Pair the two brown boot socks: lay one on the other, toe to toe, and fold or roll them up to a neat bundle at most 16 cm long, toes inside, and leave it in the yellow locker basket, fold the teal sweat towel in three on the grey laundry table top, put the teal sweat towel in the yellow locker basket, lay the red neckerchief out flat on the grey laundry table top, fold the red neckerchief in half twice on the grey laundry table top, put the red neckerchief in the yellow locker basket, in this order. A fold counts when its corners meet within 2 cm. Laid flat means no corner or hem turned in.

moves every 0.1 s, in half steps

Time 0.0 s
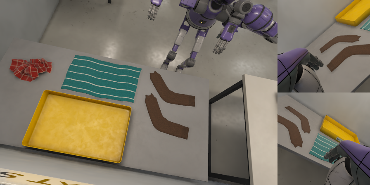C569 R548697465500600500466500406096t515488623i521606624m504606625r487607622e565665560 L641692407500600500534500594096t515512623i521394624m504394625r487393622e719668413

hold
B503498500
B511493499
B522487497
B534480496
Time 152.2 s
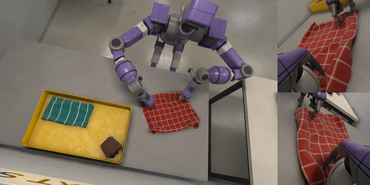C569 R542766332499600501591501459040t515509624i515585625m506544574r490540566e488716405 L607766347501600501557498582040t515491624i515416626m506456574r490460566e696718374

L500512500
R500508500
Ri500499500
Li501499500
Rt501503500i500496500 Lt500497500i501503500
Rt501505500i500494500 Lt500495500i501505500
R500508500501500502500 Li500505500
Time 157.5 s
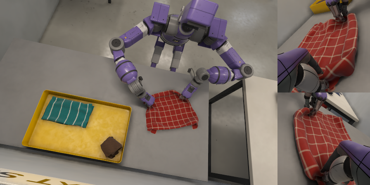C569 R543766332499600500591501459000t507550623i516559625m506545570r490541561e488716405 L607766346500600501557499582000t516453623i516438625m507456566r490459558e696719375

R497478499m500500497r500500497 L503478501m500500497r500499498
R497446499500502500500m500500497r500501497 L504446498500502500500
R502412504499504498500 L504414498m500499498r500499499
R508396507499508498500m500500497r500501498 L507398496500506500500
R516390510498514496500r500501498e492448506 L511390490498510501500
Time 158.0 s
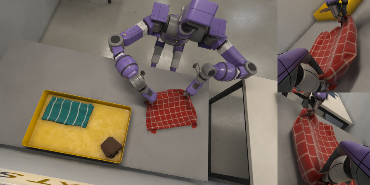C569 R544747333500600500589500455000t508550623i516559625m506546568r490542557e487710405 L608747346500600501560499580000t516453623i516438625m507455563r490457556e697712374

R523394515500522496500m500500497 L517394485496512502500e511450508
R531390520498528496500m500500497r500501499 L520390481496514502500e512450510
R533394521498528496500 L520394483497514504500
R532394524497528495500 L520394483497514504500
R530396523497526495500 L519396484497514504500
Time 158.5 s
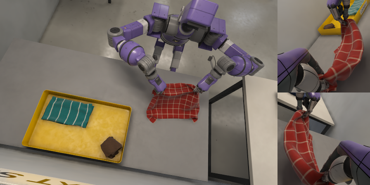C569 R552718338504600497575495434000t508550623i517558625m506547567r490543556e486697407 L613718341497600497569504572000t516453623i516438625m507455563r490457556e699700376

R528394524496526496500 L518394486496514504500
R528394524496524496500e511444504 L519394488496512504500
R527396527496522496500e515440504 L520396490496510504500e489460496
R524394526496520496500e519440502 L518394491496508504500e485458496
R523398524496518496500e521442503 L517398494496508504500e481460494
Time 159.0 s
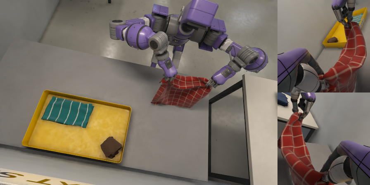C569 R559690345506599492560490421000t508549623i517558625m506547566r490543556e489682408 L618690338492600494576510564000t516453623i516438625m507455563r490457556e697691375

R522408522496518496500 L514410493496508504500e482462496
R518430518496514497500 L512432494497506504500e485470496
R509458509497508499500e514484493 L507460496498504501500e488484495
R504484503 L502482499
L499496498
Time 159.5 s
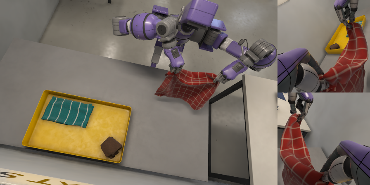C569 R562677347507599489553487416000t508549623i517558625m506547566r490543556e494674408 L620677337490599493578512561000t516453623i516438625m507455563r490457556e693684374

hold
hold
hold
hold
hold
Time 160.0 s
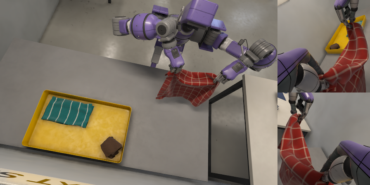C569 R562677347507599489553487416000t508549623i517558625m506547566r490543556e494674408 L620677337490599493578512561000t516453623i516438625m507455563r490457556e693684374

hold
hold
hold
hold
hold
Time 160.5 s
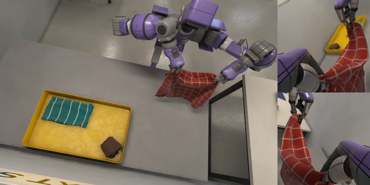C569 R562677347507599489553487416000t508549623i517558625m506547566r490543556e494674408 L620677337490599493578512561000t516453623i516438625m507455563r490457556e693684374

hold
hold
hold
hold
hold
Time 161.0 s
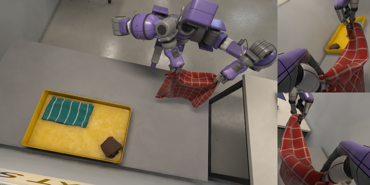C569 R562677347507599489553487416000t508549623i517558625m506547566r490543556e494674408 L620677337490599493578512561000t516453623i516438625m507455563r490457556e693684374

hold
hold
hold
hold
hold
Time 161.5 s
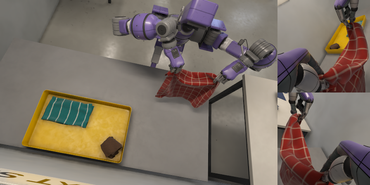C569 R562677347507599489553487416000t508549623i517558625m506547566r490543556e494674408 L620677337490599493578512561000t516453623i516438625m507455563r490457556e693684374

hold
hold
hold
hold
hold
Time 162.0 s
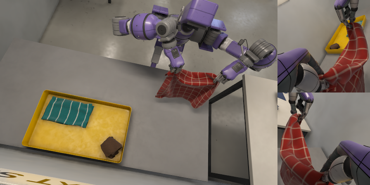C569 R562677347507599489553487416000t508549623i517558625m506547566r490543556e494674408 L620677337490599493578512561000t516453623i516438625m507455563r490457556e693684374

hold
hold
hold
hold
hold
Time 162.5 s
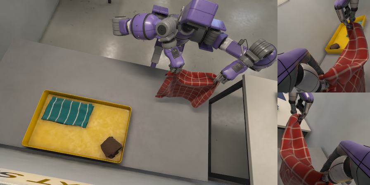C569 R562677347507599489553487416000t508549623i517558625m506547566r490543556e494674408 L620677337490599493578512561000t516453623i516438625m507455563r490457556e693684374

hold
hold
hold
hold
hold
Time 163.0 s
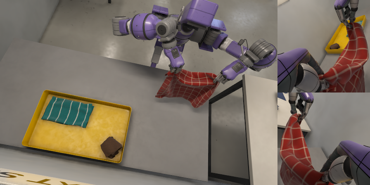C569 R562677347507599489553487416000t508549623i517558625m506547566r490543556e494674408 L620677337490599493578512561000t516453623i516438625m507455563r490457556e693684374

hold
hold
hold
hold
hold
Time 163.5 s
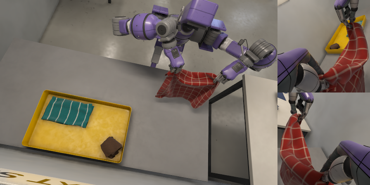C569 R562677347507599489553487416000t508549623i517558625m506547566r490543556e494674408 L620677337490599493578512561000t516453623i516438625m507455563r490457556e693684374

hold
hold
hold
hold
hold
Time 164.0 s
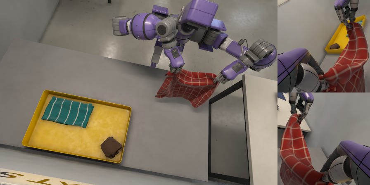C569 R562677347507599489553487416000t508549623i517558625m506547566r490543556e494674408 L620677337490599493578512561000t516453623i516438625m507455563r490457556e693684374

hold
hold
R497514513504498503500 L508516512502502499500
R494534528507496505500 L517534525504504496500
R494562537508494507500 L521562532505506493500
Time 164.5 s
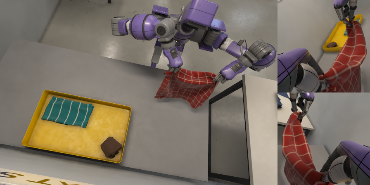C569 R561682351505600492555490417000t508549623i517558625m506547566r490543556e492675409 L622682341492600494580510560000t516453623i516438625m507455563r490457556e695686375

R490580530507492505500 L520580526505506493500
R486578485503498501500 L509578482502500499500
R484562437496506496500e490536494 L494562436495494507500
R483540403489512492500e501528484 L487542403490490512500
R480524394484514490500e507524478 L483524392489488514500
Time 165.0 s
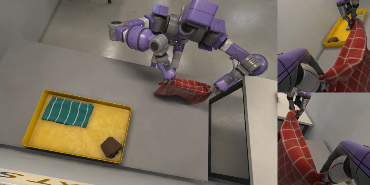C569 R558698339507599489552487416000t508549623i517558625m506547566r490543556e488685408 L622698328489599491577514562000t516453623i516438625m507455563r490457556e700696377

R480516389481514489500e511522474 L483514387488486515500
R479518387481514489500e513524473 L483518387485484514500
R481532395481514489500e513528473 L485530395483486515500
R482548402479514490500 L485546400483486515500
R483564408478512491500 L484564407483486515500e491534491
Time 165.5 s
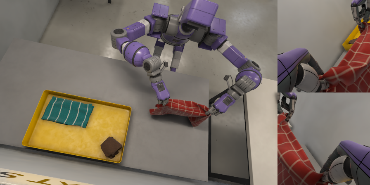C569 R553707311514595472540469414000t508549623i517558625m506547566r490543556e492692401 L617707300478595478566532568000t516453623i516438625m507455563r490457556e694702371

R484574416478512493500 L486574415483488515500e492538493
R485580418478514491500 L487580417481488516500
R486580420478512491500m500499498 L488582419481486516500
R484582420478512493500 L486582420482486514500
R483582419477514494500 L485582418482488514500
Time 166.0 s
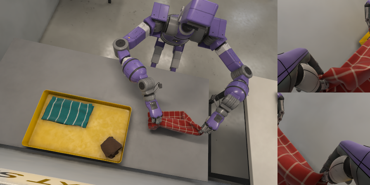C569 R549728289516587453528451418000t508549623i517558625m506547566r490543556e495707396 L613728278469587461553550569000t516453623i516438625m507455563r490457556e689714368

R485580418477512494500 L488580419480488514500
R487582417477512494500 L488582419480486514500
R488578423477512494500 L486578424481486512500
R487574430478512493500 L487574430480488510500
R490560445482512496500 L492560444484490508500
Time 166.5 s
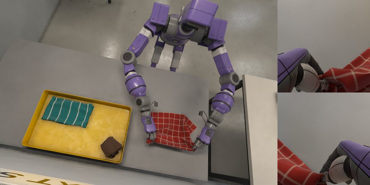C569 R545748269515576436517435426000t508549623i517558625m506547566r490543556e508725388 L610748258465576445540565564000t516453623i516438625m507455563r490457556e676727364

R494542461487510497500 L494542458488492506500
R494532471490506498500 L494530470489494505500
R495526476491504500500 L495526476493494504500
R497514486493504499500 L498514483496496502500
R500506496497502499500
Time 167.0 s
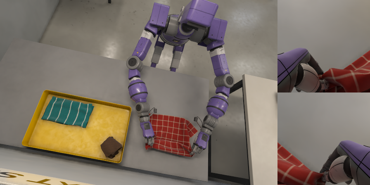C569 R544754263513571430513429430000t508549623i517558625m506547566r490543556e518733385 L608754251465571439535571561000t516453623i516438625m507455563r490457556e667729361

hold
hold
hold
R502496499t509520492i503480492 L502498499t502483492i503519493
R502494499t507501499i500495497m500499501r500499503 L500494500t500501498i501506497m500502503r500501503
R500494500t504475503i496516501m500497505r500499505 L500492500t499524502i499488500m500501508r500501505
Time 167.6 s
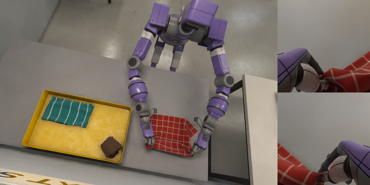C569 R544754263513571430513429431000t510549623i521557625m506547566r490543557e519733385 L609754251465571438535571561000t516454623i516438625m507455563r490458557e667729361

R500494500t503466502i494527501m500496507r500497507 L500494500t500531502i499478501m500501507r500503507
R500494500t506467501i497528501r500498507 L500494500t500533501i499477501r500502507
R500494500t502478498i499514499m500499504r500499505 L500494500m500500505r500501505
R498494501t501490499m500501502 L500496500t499509499i500497500
R498490501i501499500 L501492502
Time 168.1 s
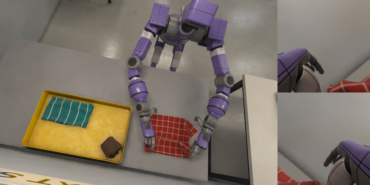C569 R544752263513571430513429430039t515510624i515585625m506543574r490540566e518732385 L608752251465571439535571561039t516490624i515415625m507456573r490460566e668729361

R496482511504500500500i500499500 L508482512504502498500
R493470526510498502500 L517472525509504495500
R490456552515494504500e427444524 L527456545514506493500
R491446574523490506500e411418536 L533448566521510487500
R499460590532486506500e420414541 L532456585525514483500
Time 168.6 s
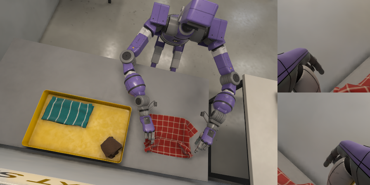C569 R542743273513578438517437424040t515509625i515584625m506544574r490540566e505722390 L614744260467578447541563566040t515491624i515416625m507456574r490460566e679725365

R506476600536482509500 L527474598530518480500
R514492603537480511500 L520490602530522480500
R518498605538478512500 L518496605531522477500
R522500605538476512500 L516502606530522476500
R521502604536476513500e476462528 L515502605529522474500
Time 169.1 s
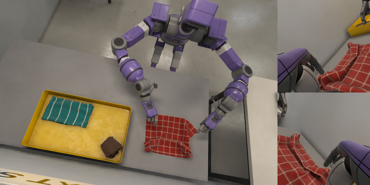C569 R546741301512594468536466413040t515509625i515584625m506544574r490540566e491707400 L620741288477594474563534570040t515491624i515416625m507456574r490460566e694717372

R521502599535478516500 L513502601528522475500
R519500596533480517500 L513502597526522476500
R516500577527484513500 L510502578521518480500
R511500553520488508500 L507500555514512484500
R506500526511494504500 L503502528509506491500
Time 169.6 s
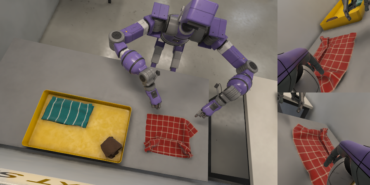C569 R550741324504600494552493415040t515509625i515584625m506544574r490540566e488701405 L624741311494600494578508562040t515491624i515416625m507456574r490460566e699712376

hold
hold
hold
hold
R502510481501498502500 L494508479502512499500t500496501i500503500e482496482
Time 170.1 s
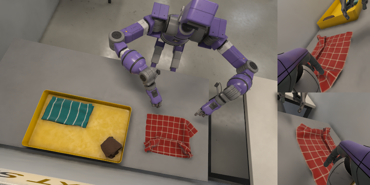C569 R550741325503600496553495415040t515509625i515584625m506544574r490540566e488701405 L624742312496600497578506562040t515491624i515416625m507456574r490460566e699712376

R502520461504494503500 L489516452503524496500t500496500
R503530440504492504500e539506453 L485526427502534495500t501488499i501510499m500500498r500500498
R504534428504492504500e548508449 L482532411502542495500t500501500i500501500m499500500r500499500
R505536435504492503500 L481536418502540495500t500492499i500509499m500500499r500500499
R503538449504494503500 L483536435500532496500t500503500i499497500m500500501r500500501
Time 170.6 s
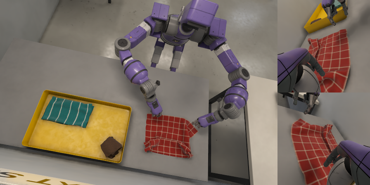C569 R551749310500600500558500419040t515509625i515584625m506544574r490540566e498703393 L620748294499600500594501535030t515484624i515423625m506456573r490459565e680713363

R502538456502496504500 L488536445500526496500t500502500
R502540461501496502500 L491540451500524496500
R501556475 L494558471498514496500
R500570491 L497572490
R500560500 L504560498
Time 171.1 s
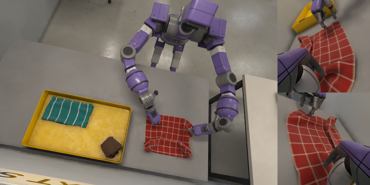C569 R551762303499600502561502421040t515509625i515584625m506544574r490540566e506711387 L618762285501600501598499519033t515486624i515420625m506456574r490460566e660715356

R503536501 L502536499
R500514500e501498497
R498508501501500502500e500494500 L500508500
Li500499501
R500508500i501501501
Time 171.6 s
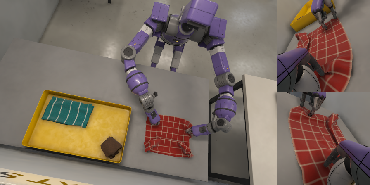C569 R551766303499600501561501420039t515509625i515584625m506544574r490540566e506712387 L618766285501600500598499519032t515486624i515421625m506456574r490460566e660718356

Rt500502500i500496501 Lt500497500i500502500
R500510500t500504500i500494501 L502510499t500495500i500505500
Ri500495500 Lt500495500
Rt500504500 Lt500496500
R496512502t500503500 Lt500496500i500505500
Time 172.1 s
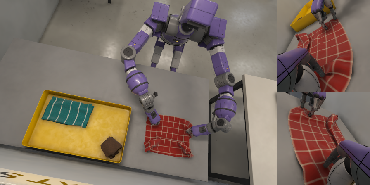C569 R552766302499600500561500420035t515512625i514582626m506544574r490540566e506712387 L618766285500600500598500519026t515481624i514424625m506456574r490460566e660718356

Rt500504500i500495500 L504512500
Ri501495500 Lt500497500i501505500
Rt501504500 Lt500497500i501505500
R498514501t501504500i501495500 Lt500497500i501505500
Rt500504500 Lt500497500i500505500
R499512503t500504500 Lt500497500i500505500
Rt500504500 Lt500496500i500505500
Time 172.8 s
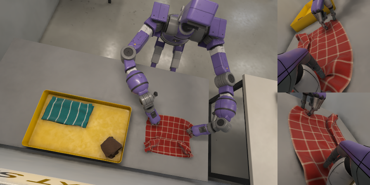C569 R552766302499600500561501420029t515518625i514581626m506544574r490540566e506712387 L618766285500600499598500519018t515475624i514428625m506456574r490460566e660718356

Rt500504500 Li501506500
Rt500504500i501500500 L504514500t500496500
Rt500504500 Lt500496500i501506500
Rt500504500 L504512500i500506500
R498512501t500505500 Lt499497500i500506500
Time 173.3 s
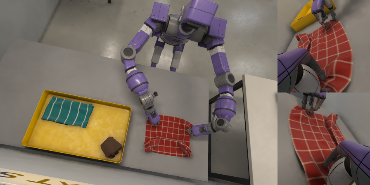C569 R551766303499600501560501420027t515521625i515582625m506544574r490540566e506712387 L618766285500600499598500519010t515469624i515433626m506456574r490460566e660718356

Lt500497500i501507500
Rt500505500 Lt500496500i501507500
Rt500505500 Lt500496500i501507500
Rt500505500 Lt500496500i501507500
Rt500505500i500499500 Lt500496500i501507500
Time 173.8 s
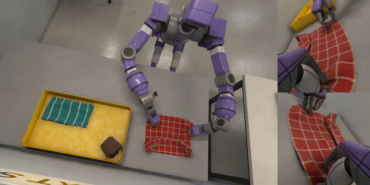C569 R551766303499600501560501420022t514526625i515582625m506544574r490540566e506712387 L618766285500600499598500519001t515464624i516441626m506456574r490460566e660718356

Rt501505500 Lt500496500i501507499
Rt501506500 Lt500496500i501508499
Lt500496500i501506499
R500512500t500506499 Lt500496500i501505499
Rt500506499 Lt500494500i501505499
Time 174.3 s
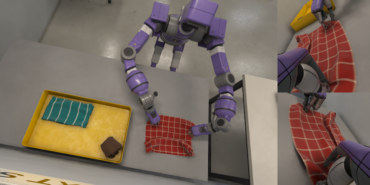C569 R551766303499600501561502420016t514532625i515582625m506544574r490540566e506712387 L618766285501600500598499519000t515460625i517448626m506456574r490460566e660718356

R500510500t500506499 Lt500493500
hold
Rt501503500i501500500 L502514499t500490496i501510497m500500499r500500499
R500512500 Lt501480492i503521491m500500497r500500497
Rt500502500 L502512499t502472487i505528486
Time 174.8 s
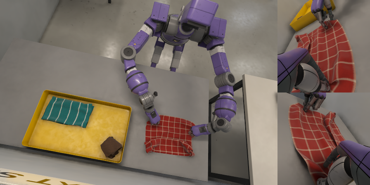C569 R551766303499600500560501420011t515537624i515582625m506544574r490540566e506712387 L618766285501600500598499519000t515458625i518449626m506456572r490460564e660717356

R500512500t500503500 Lm500500497r500500497
Lm500500497r500500497
Rt500503500 Lt503472488m500500497
Lm500500497r500500497
Rt501503500 Lm500500497
Lm500500497r500499497
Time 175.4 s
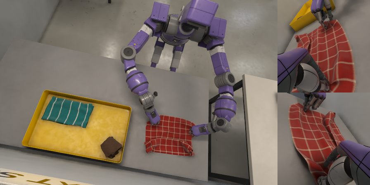C569 R551766303499600501560501420007t515540624i515582625m506544574r490540566e506712387 L618766285501600500598499519000t514458625i517450625m506456567r490460559e660717356

Rt501503500 Lm500500497
Rt500504500 Lm500500497r500499498
Rt500504500 Lm500499498r500499499
Lr500499499
Rt500502500 Lr500499499
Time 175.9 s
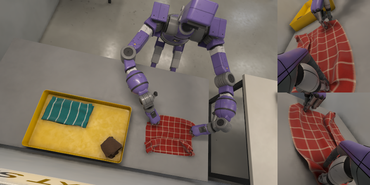C569 R551766303499600501560501420002t515545624i515582625m506544574r490540566e506712387 L618766285501600500598499519000t514458625i517450625m506455563r490458556e660717356

Rt500502500
Rt501502499i500496500
Rt502509495i501486499m500500498r500500498
Rt503520491i502475496m500500497r500500497
Rt502520491i503474495m500500497r500500497
R496510502m500500497r500500497
